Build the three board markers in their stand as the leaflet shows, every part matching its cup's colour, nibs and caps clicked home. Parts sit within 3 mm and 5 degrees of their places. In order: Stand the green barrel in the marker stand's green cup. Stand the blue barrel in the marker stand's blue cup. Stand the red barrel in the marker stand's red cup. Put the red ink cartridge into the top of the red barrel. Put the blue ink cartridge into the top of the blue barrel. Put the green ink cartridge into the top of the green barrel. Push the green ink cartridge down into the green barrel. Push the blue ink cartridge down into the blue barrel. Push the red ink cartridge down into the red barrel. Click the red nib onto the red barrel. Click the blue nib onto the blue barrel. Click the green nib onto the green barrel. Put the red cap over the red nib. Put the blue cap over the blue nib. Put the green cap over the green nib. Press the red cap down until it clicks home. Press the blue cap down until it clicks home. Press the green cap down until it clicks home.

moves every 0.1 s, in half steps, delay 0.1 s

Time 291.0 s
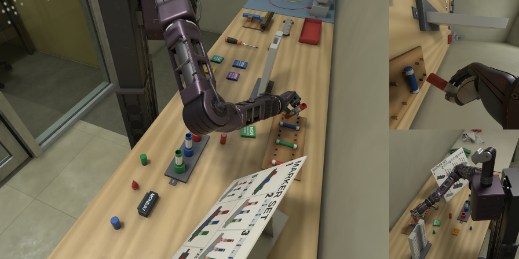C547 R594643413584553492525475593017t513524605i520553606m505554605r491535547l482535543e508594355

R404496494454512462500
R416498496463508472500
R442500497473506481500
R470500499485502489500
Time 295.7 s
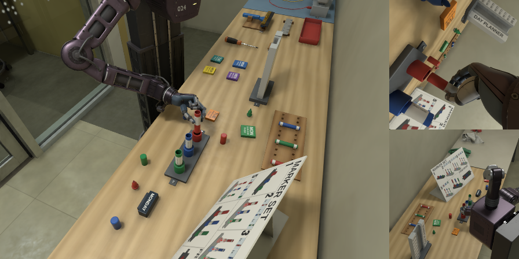C547 R505644401540521411591499541017t513524605i519553605m505554605r491536547l482535543e413595420

R502534500
R502536500
R502532502
R502524502
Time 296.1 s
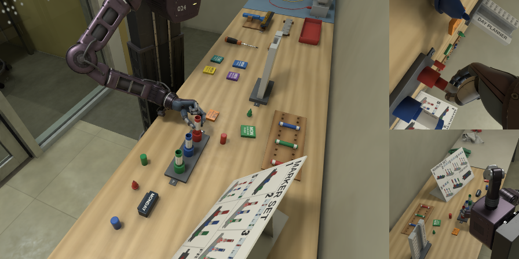C547 R506651401540520411591499541017t513524605i519553605m505554605r491536547l482535543e414599422

R500514502
R500508502
hold
R502500502
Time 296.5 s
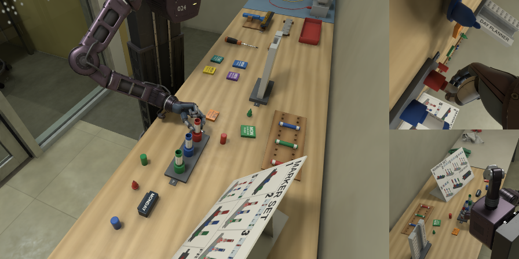C547 R505654401540521411591499541017t512524605i519553605m505554605r491536547l482535543e415601423

hold
hold
hold
Rt501510498i500495499m500496499
Rt500503500i500498500m500499500
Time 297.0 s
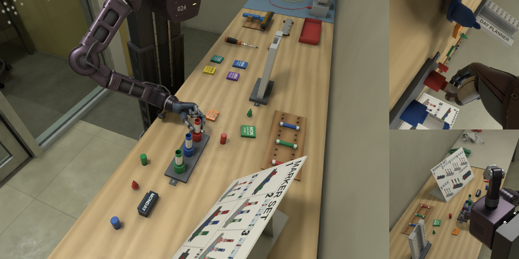C547 R505654401540521411591499541017t512524605i519553605m505554605r491536547l482535543e415601423

Rt500499500i500501500m500501500
Rt500497500i499503500m500503500
Rt500495500i499505500m500505500
Rt500490499i500510500m500510500r500498502l500500501
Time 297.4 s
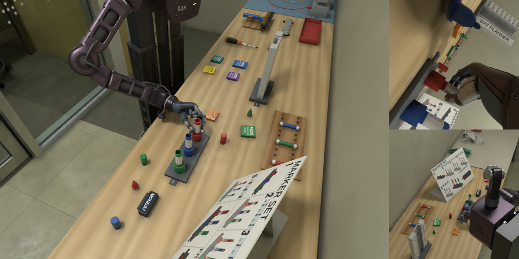C547 R505653401540521411591499541022t512521605i519555605m505556605r491536547l482535543e415601423

Rt500493499i501508500m500508500r500499503l500498505
Rm500505500r500498506l500499503
Rt501500500
Rr500500503l501500501
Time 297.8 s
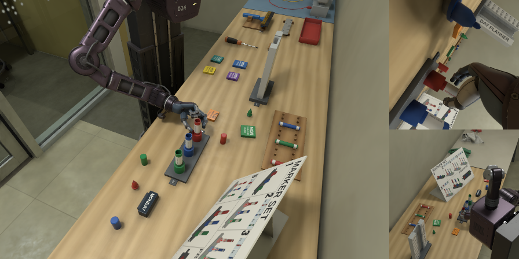C547 R505653401540521411591499541038t512514604i520564605m505564605r491534552l481534547e415601423

Rt500501500r500500502
Rr500500502l500500501
Rl500500501
R500498504l500500501
R498494508l500500501
R493484520l500500501
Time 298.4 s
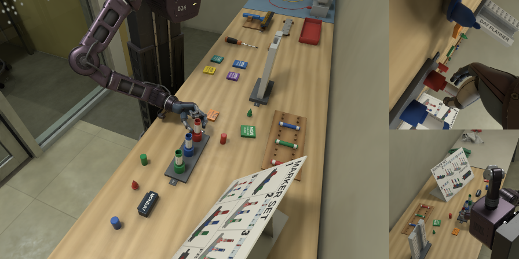C547 R505653401540521411591499541037t512515604i520564605m505564605r491534555l482533548e415601423

R489472530i500499500l501499502
R488450535t500505500i500497500m500498500l501499501
R493432532502498500500t500502500m500497500
R517420517510494498500t500504500
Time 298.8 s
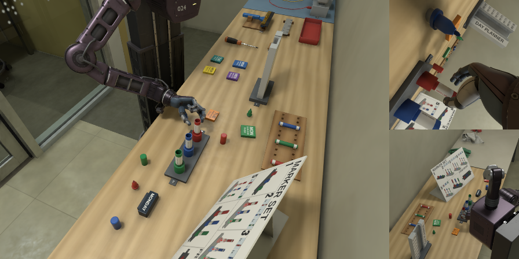C547 R503648406540521411591499541035t512516604i520563605m505564605r491534555l482533550e412598423

R546426504520488495500t500499500
R584444492532478493500
R612464487542470492500t500499500
R623478485548468492500
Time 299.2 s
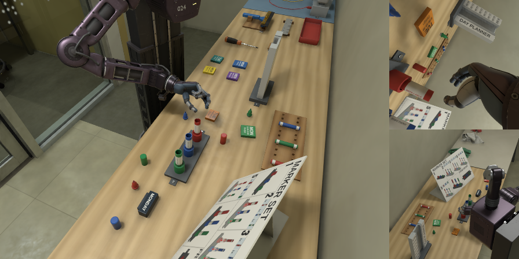C547 R511635408547530417588492546031t512517604i520561605m505561605r491534555l482532550e412593419

R617484485546470492500
R594486488536476492500
R564490493526482495500
R534496499
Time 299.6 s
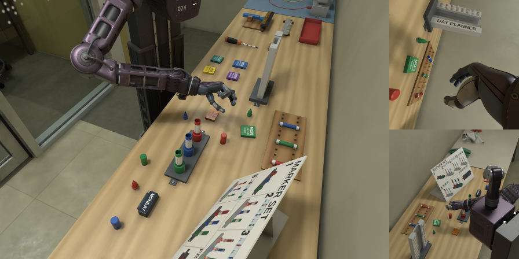C547 R533632405563548439577472557032t512517604i520561605m505561605r491534555l482532550e425596412

hold
hold
R500498500500500500500
hold
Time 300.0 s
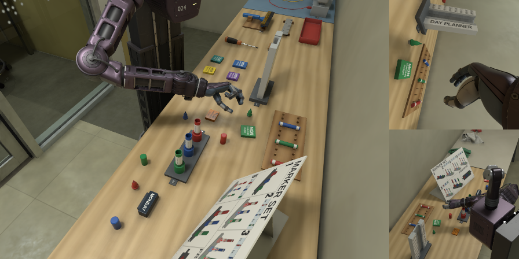C547 R537632405566551444575468558032t512517604i520561605m505561605r491534555l482532550e428596411

hold
R502500502 B502499504
B508496515
B517492531
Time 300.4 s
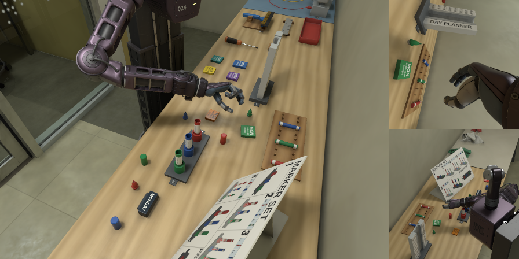C547 R538632405566551445574468559032t512517604i520561605m505561605r491534555l482532550e428596410

B526488547
B533485559
B538483568
B541482572
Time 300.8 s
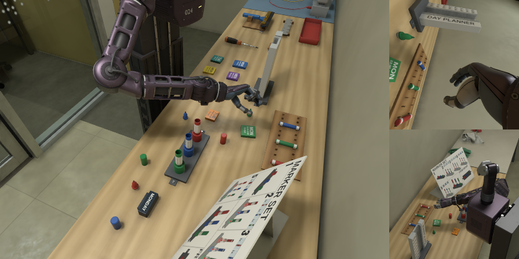C547 R556632403573551455565468569032t512517604i520561605m505561605r491534555l482532550e444596396

B541482572
B538483567
B533485559
B525488546
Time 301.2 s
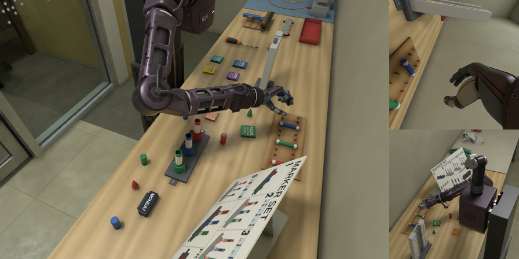C547 R583632404581551470550468580032t512517604i520561605m505561605r491534555l482532550e475596374

B517492533
B508496516
hold
hold
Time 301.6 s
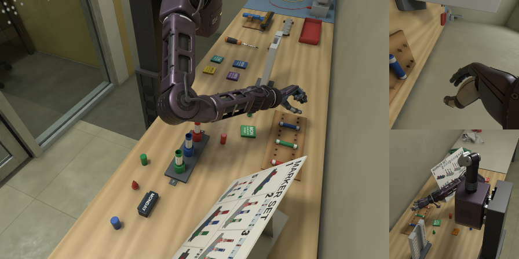C547 R593632407583551477543468584032t512517604i520561605m505561605r491534555l482532550e492596366

hold
hold
hold
hold
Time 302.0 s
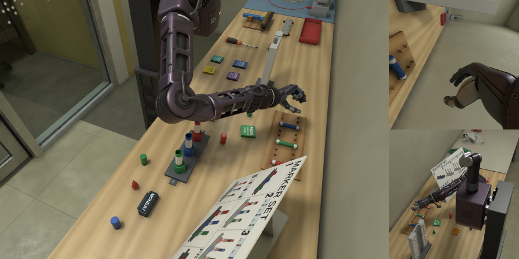C547 R593632407583551477543468584032t512517604i520561605m505561605r491534555l482532550e491596367

hold
R504502498502496504500
R508506492505494512500
R515512483507488522500
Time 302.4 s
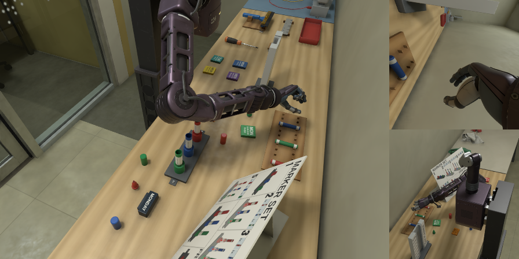C547 R593632407582552479543468584032t512517604i520561605m505561605r491534555l482532550e492596366

R519516477509484528500
R523518469513480533500
R524520465516478539500
R520522459514478543500
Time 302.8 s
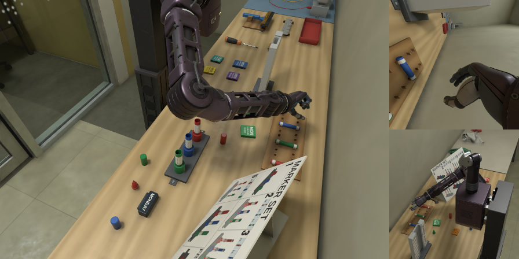C547 R596636402573568491539469587032t512517604i520561605m505561605r491534555l482532550e500587362

R512524453510480546500
R495526442504484550500
R477530433496488556500
R461534426491492562500
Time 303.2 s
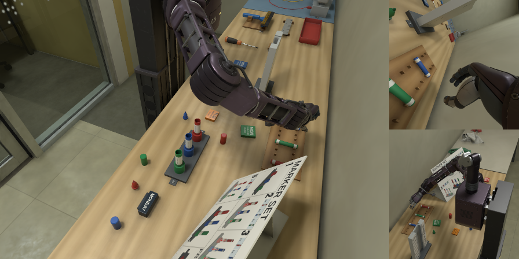C547 R597642392549587504537475589032t512517604i520561605m505561605r491534555l482532550e513574360

R452536420487494565500
R453536422487494563500
R457532428489494559500e547508522
R466526447490496546500e533524519
